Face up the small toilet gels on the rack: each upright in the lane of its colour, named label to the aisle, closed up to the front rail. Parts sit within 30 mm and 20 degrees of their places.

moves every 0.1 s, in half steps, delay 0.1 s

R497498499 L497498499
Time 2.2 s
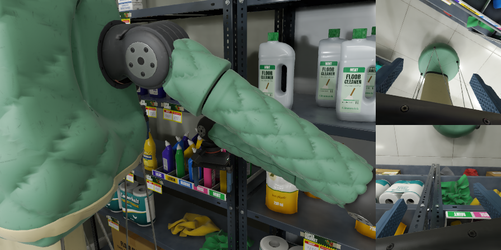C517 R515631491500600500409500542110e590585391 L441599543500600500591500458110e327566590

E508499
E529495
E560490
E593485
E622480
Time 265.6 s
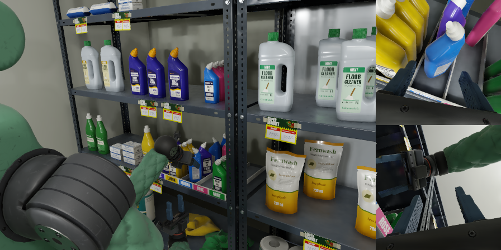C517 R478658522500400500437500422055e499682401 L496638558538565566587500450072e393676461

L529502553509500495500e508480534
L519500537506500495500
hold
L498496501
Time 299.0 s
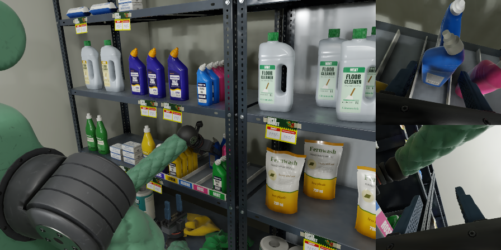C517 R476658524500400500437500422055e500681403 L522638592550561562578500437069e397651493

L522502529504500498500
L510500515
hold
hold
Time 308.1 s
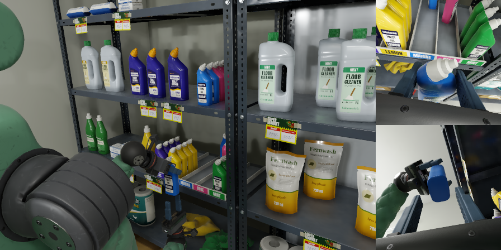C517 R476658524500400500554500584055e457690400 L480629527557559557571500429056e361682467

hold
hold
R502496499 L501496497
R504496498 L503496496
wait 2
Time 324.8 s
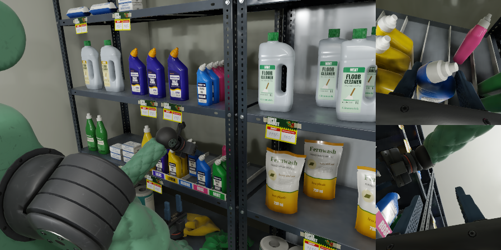C517 R476658523500400500437500422055e511675407 L505632572554559560575500434055e381664488

L542516548
L531514534
L519508520
L505504506
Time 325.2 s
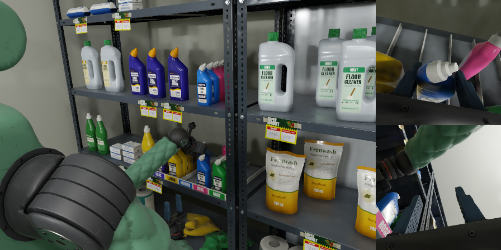C517 R476658523500400500437500422055e511675407 L515636583554559560575500434055e388658491

L500502500500500500515
hold
hold
hold
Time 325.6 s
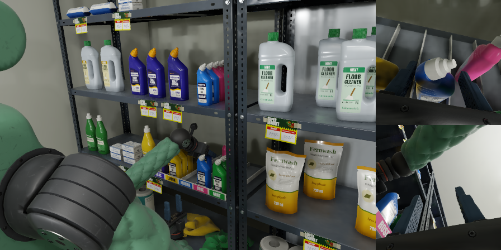C517 R476658523500400500437500422055e511675407 L516638584554559560575500434070e389658491

hold
hold
hold
L487488487
L473480473
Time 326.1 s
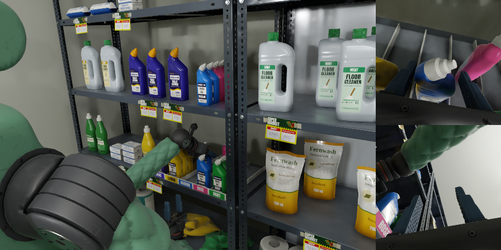C517 R476658523500400500437500422055e511675407 L516638584554559560575500434070e389658491

L458472456
L448472446498500501500
L436476436497498504500
L430482432
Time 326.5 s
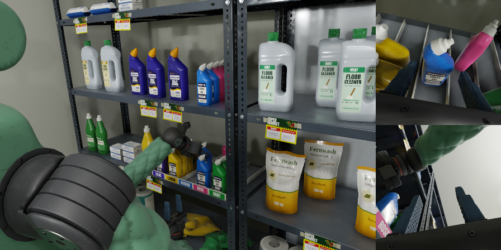C517 R476658523500400500437500422055e511675407 L507633574553560560575500434070e383662489

L430490428497498504500
L433496426496496502500
L447502422495496503500e466530472
L465506421496498504500
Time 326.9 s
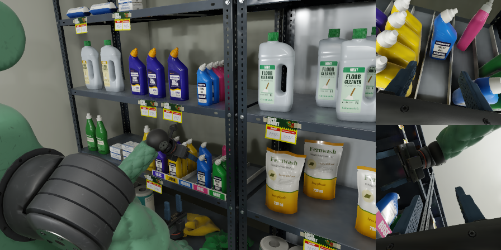C517 R476658523500400500437500422055e511675407 L493631559551562560576500436070e374670483

L491510424496498504500
L512514422
L530512426497498504500
L535512437496498504500
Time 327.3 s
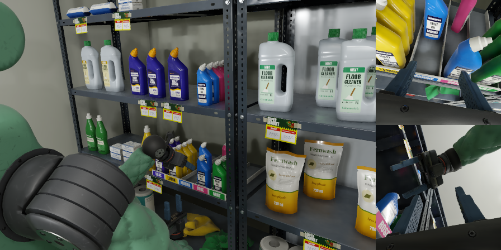C517 R476658523500400500437500422055e511675407 L492634543548565559577500436070e372675476

L535508449
L527506464
L513500482
L504498494
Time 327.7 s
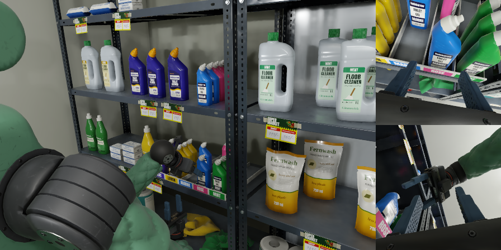C517 R476658523500400500437500422055e511675407 L498636534547567558578500437070e378676471

hold
hold
L509498513501502497500
L524500530504502496500
L537500546508504494500
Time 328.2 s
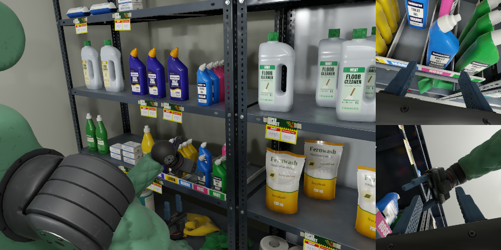C517 R476658523500400500437500422055e511675407 L500636534548566558577500437070e379676471

L543500554508506494500
L541502551507506492500
L534500541507504492500
L519498524
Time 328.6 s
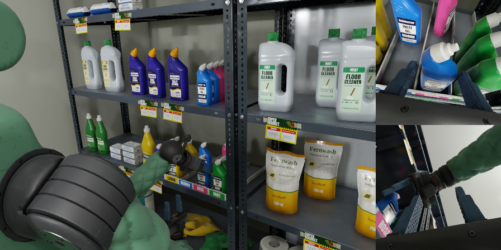C517 R476658523500400500437500422055e511675407 L508637544552562559575500434070e382673475

hold
hold
L496496497500500500460
L497496499500500500460
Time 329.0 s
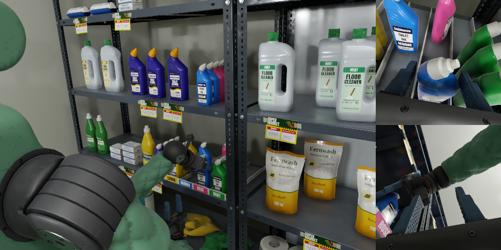C517 R476658523500400500437500422055e511675407 L512638548554559560575500433070e383672476

L497496499500500500460
L497498499500500500460
L497494499500500500490
L504480504500500500490e508486516
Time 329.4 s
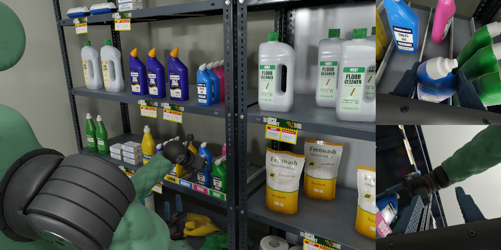C517 R476658523500400500437500422055e511675407 L512638548554559560575500433055e383672476

L510464511502500499490
L505454520
L497458521
L495472516
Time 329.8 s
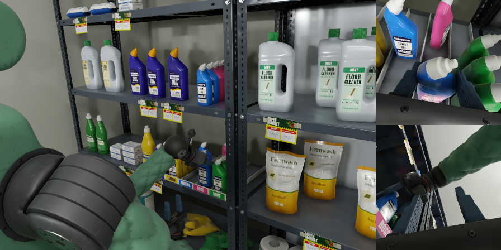C517 R476658523500400500437500422055e511675407 L514632551554559560575500433055e385668479

hold
hold
hold
hold
hold
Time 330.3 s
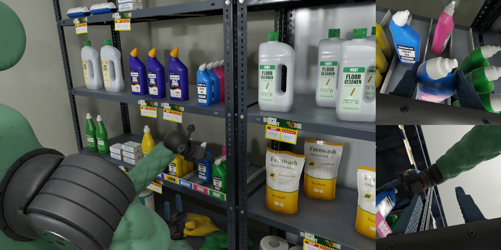C517 R476658523500400500437500422055e511675407 L513629553554559560575500433055e386667481

L491492513
L484488530
L477486548
L475490557
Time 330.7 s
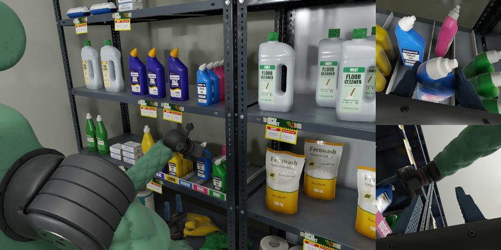C517 R476658523500400500437500422055e511675407 L512629557554559560575500433055e385666483

L476496564
L482506561500500500500
L490520552
L499530543
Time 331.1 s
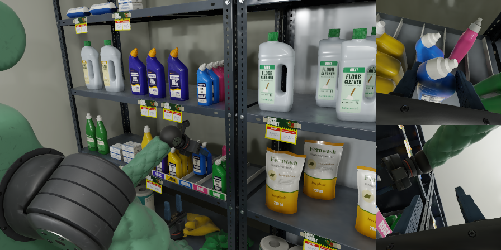C517 R476658523500400500437500422055e511675407 L508630571554559560575500433055e383663488

L506532526
L508528516
L504518504
L500508500500500500514
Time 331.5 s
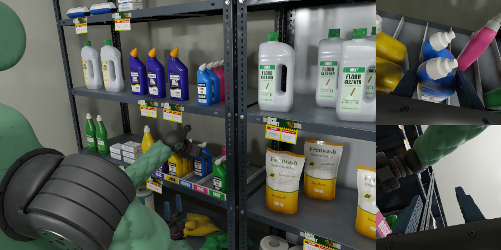C517 R476658523500400500437500422055e511675407 L509637576554559560575500433055e382663488

hold
hold
hold
L497498499
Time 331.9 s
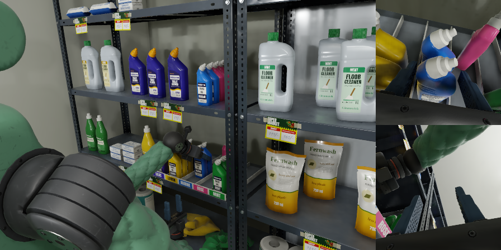C517 R476658523500400500437500422055e511675407 L509638576554559560575500433069e382663488

hold
hold
L486486485
L472474472502498499500
L460458457
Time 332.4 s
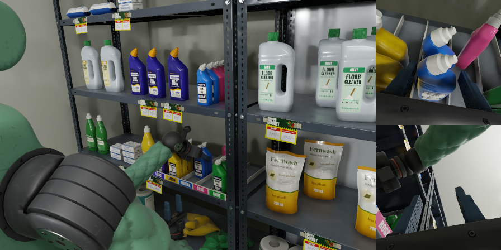C517 R476658523500400500437500422055e511675407 L508637575554559560575500433069e382663488

L457446450503496496500
L457432441e483508497
L460424435503498496500
L467416430504498498500
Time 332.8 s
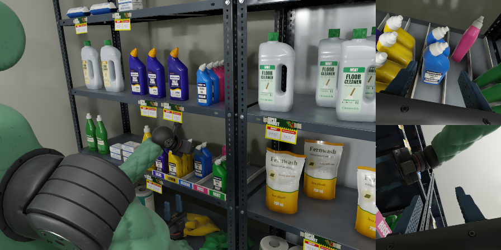C517 R476658523500400500437500422055e511675407 L499625563554557563576500435069e377667486

L473414429504498498500
L479408432504500496500
L484404432504500496500
L488402437504498498500
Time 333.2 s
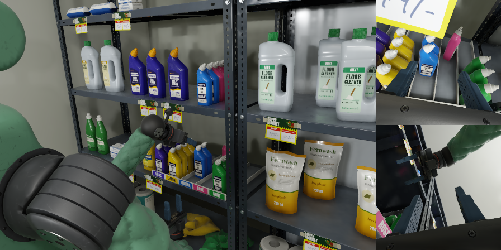C517 R476658523500400500437500422055e511675407 L494609551554554564577500436069e379666486

L493400443504498498500
L500396451503500496500
L504392455504500496500e553450529
L509392460504500496500e554444531
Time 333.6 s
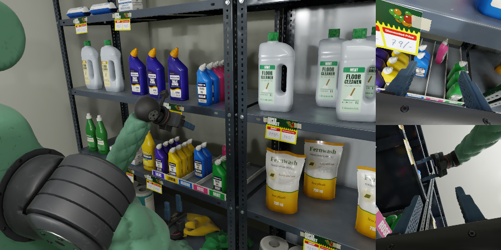C517 R476658523500400500437500422055e511675407 L493586537555550566577500436069e388660489

L511392465505500497500
L514388470505500497500
L515390472504498496500
L514398475
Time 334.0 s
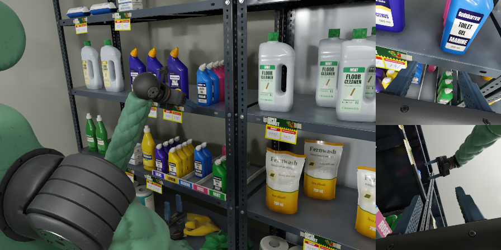C517 R476658523500400500437500422055e511675407 L496566531556547568577500436069e401646495

L514406479503500496500
L511426486504500498500
L507446487504500498500
L501470493
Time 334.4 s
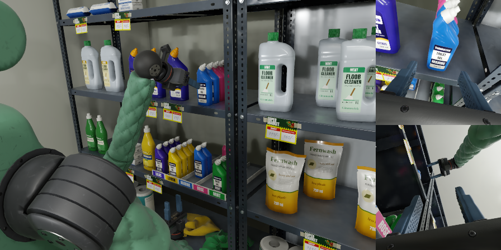C517 R476658523500400500437500422055e511675407 L500546527556544570578500437069e413633499

hold
hold
hold
hold
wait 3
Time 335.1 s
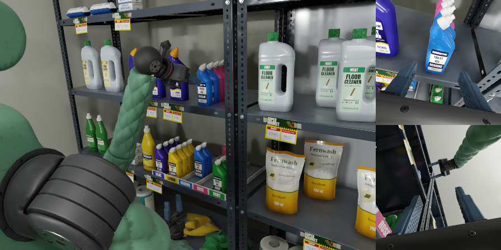C517 R476658523500400500437500422055e511675407 L500543526557544570578500437069e415630500

L505498511
L520498526
L532500542
L540500552
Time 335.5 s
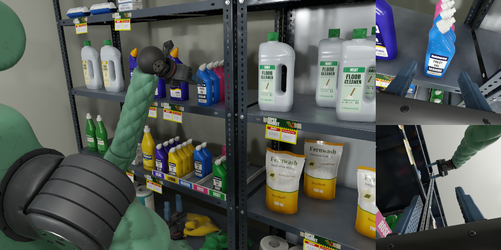C517 R476658523500400500437500422055e511675407 L504544530557544570578500437069e415630500

L544500556
L541500555e503484510
L535500547e500486509
L523500533e501490506
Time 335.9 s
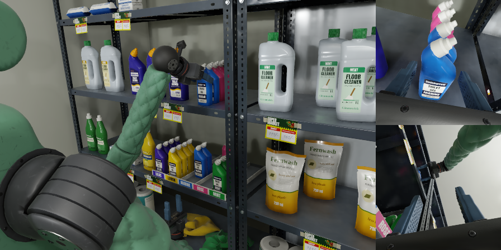C517 R476658523500400500437500422055e511675407 L513545542556544570578500437069e416627501

L511498517
L500496504
hold
L496496497500500500460
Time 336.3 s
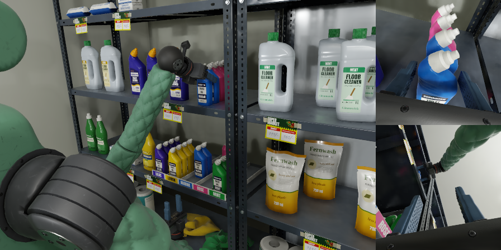C517 R476658523500400500437500422055e511675407 L516545546557544570578500437069e416625502

L496496497500500500460
L497496499500500500460
L497496499499500498460
L494496496499500498490
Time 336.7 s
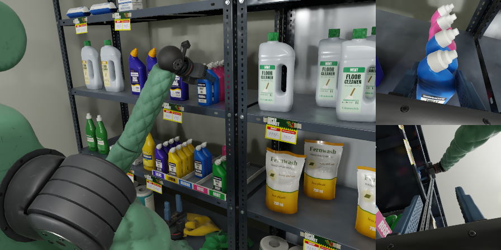C517 R476658523500400500437500422055e511675407 L516545546557544570578500437056e416625502

L484488486500500500490
L470482477499500503490
L456482466496500502500
L445492458495500503500
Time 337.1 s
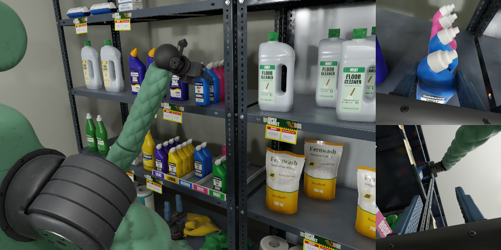C517 R476658523500400500437500422055e511675407 L512543543556545569578500437055e416625502

L444514461
L446538469
L452564481
L457582490
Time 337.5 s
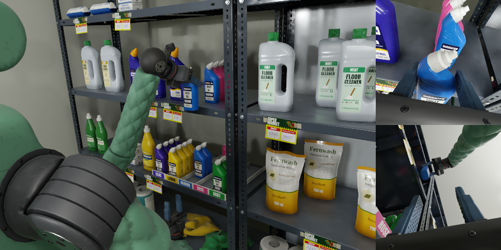C517 R476658523500400500437500422055e511675407 L502549535556547568578500437055e413630501

L464594500502500499500
L468600507504500498500
L475604513e421580468
L480608517502500499500e420576466
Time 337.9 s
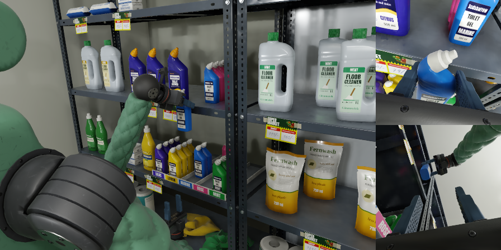C517 R476658523500400500437500422055e511675407 L495569536556546569578500437055e400648495

L484606522502500499500e424570465
L485604523501500497500e429564462
L489594523e438552466
L491582522
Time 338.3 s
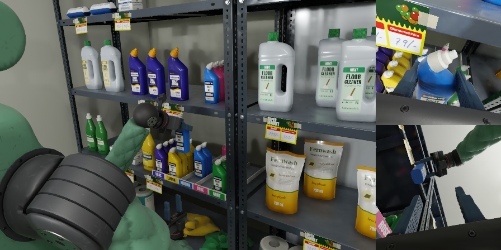C517 R476658523500400500437500422055e511675407 L492593541557544569578499437055e384663488

L496560518
L496544513
L496518506502500499500
hold
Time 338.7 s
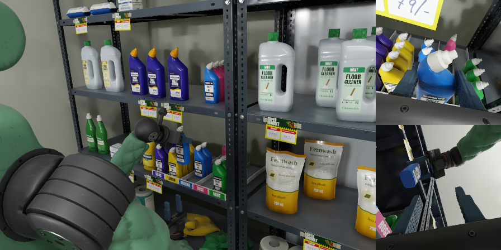C517 R476658523500400500437500422055e511675407 L492604545557544569578499437055e376669483

L498496496
L498496496
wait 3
L497494499
hold
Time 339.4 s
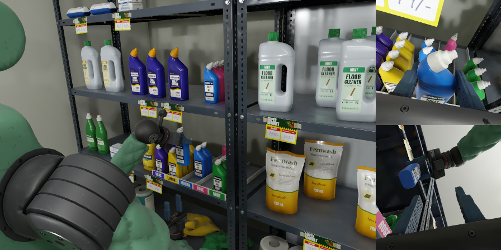C517 R476658523500400500437500422055e511675407 L491606545557544570578500437055e375670482

hold
L499496498
hold
L500504504
L505518513
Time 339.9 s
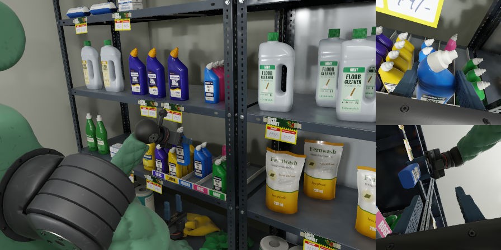C517 R476658523500400500437500422055e511675407 L492605545557544570578500437055e375670482

L510536529500498500500
L516552541
L520564548
L521572554e488504499
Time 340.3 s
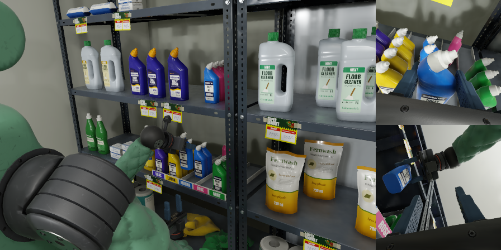C517 R476658523500400500437500422055e511675407 L495615552556544570578500438055e374671481

L522574556500498500500e491502500
L520570553e498500501
L517558543e502500499
L514546531500498500500e504498500
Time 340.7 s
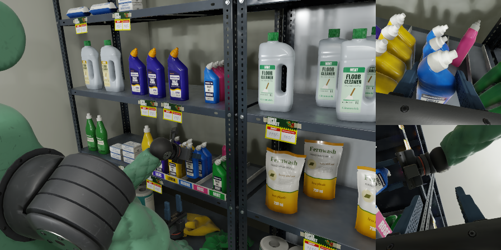C517 R476658523500400500437500422055e511675407 L500631564555544571579500438055e372672480

L507528519
L501512506
L498504501500500500514
hold
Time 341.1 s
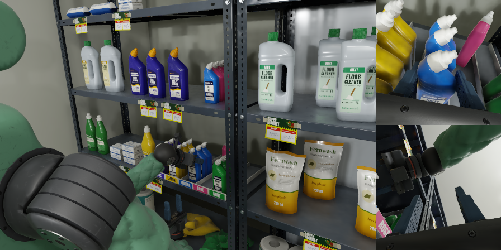C517 R476658523500400500437500422055e511675407 L502637568555544571579500439055e372672480

hold
hold
hold
hold
L488488486
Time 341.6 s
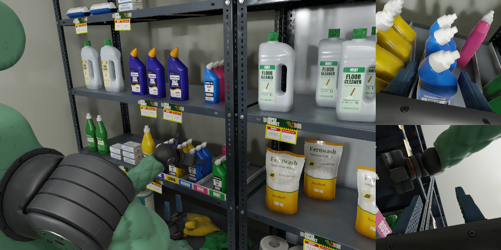C517 R476658523500400500437500422055e511675407 L502637568555544571579500439069e372672480

L477476473
L468460463
L466446455
L468434446
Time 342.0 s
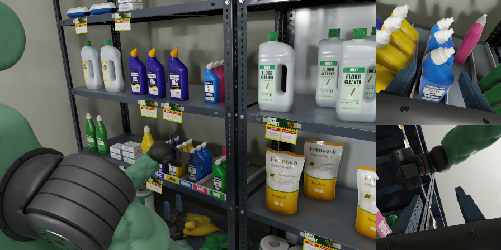C517 R476658523500400500437500422055e511675407 L497632562555544571579500439069e370673479

L476426443
L482416442
L487408444
L493400445e539472528
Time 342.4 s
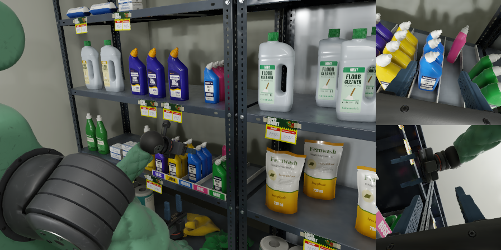C517 R476658523500400500437500422055e511675407 L493615550555544571579500439069e371673479

L500398451501502502500
L506392459
L512394467
L517388471
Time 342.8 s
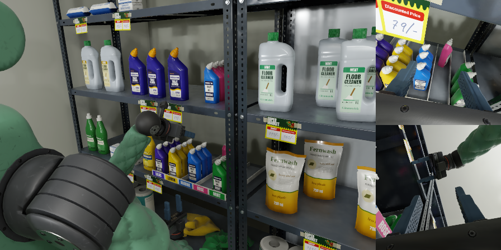C517 R476658523500400500437500422055e511675407 L493594541555544571579501438069e381666485

L521392476
L526388480
L527390486501502497500
L526394489e559426533
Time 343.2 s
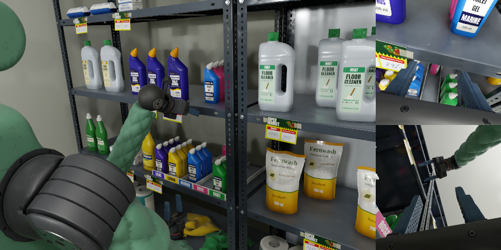C517 R476658523500400500437500422055e511675407 L499571536555544571579500438069e398653491

L527396491
L526408494
L522418495
L516434496
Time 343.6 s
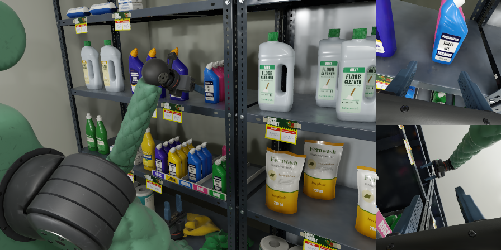C517 R476658523500400500437500422055e511675407 L505551535556544570578500438069e411637497

L510452497
L504474498500502500500
hold
hold
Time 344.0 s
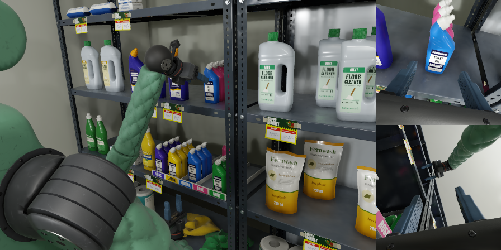C517 R476658523500400500437500422055e511675407 L508543534557544570578500437069e417628499

hold
hold
hold
L507496510
L518498527
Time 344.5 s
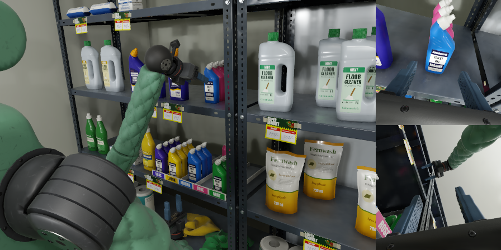C517 R476658523500400500437500422055e511675407 L508543535557544570578500437069e417628499

L530498541
L540500552
L544500556
L541502555
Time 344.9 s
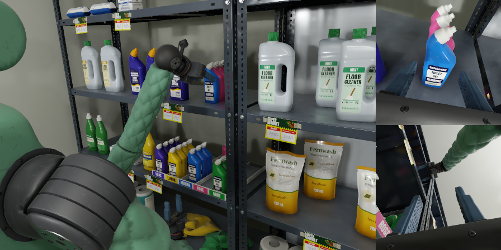C517 R476658523500400500437500422055e511675407 L516544544557544570578500437069e418626500

L535500547502498499500
L524498535
L513498516
L502498504
